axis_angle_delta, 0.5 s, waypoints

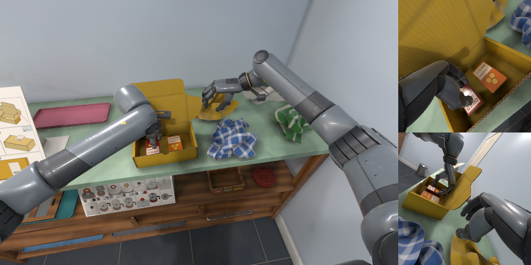R 677 -171 935, 10 38 -92, 26 88 39, 32, tips 17 22 124, 26 71 125, 6 70 124, -15 71 121. L 593 58 876, -26 4 -96, -95 16 26, 31, tips 16 -23 124, 26 -69 125, 6 -70 125, -15 -71 120. Base. Camera 130 -16 1396, 67 -13 -73, -19 -98 0

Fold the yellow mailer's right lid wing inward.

right position: -2.1 3.6 0.0; rotation: 0.79 -0.48 0.38 1.0; gripper: 3.2; thumb: 0.0 0.0 0.0; index: 0.0 0.0 0.0; middle: 0.0 0.1 0.1; ring: 0.0 0.0 0.0
left position: -0.2 0.1 -1.0; rotation: 0.50 -0.84 -0.19 0.1; gripper: 3.2; thumb: 0.0 0.0 0.0; index: 0.0 -0.2 0.0; middle: 0.0 -0.1 0.0; ring: 0.0 0.0 0.1
base: 0.0 0.0 0.0
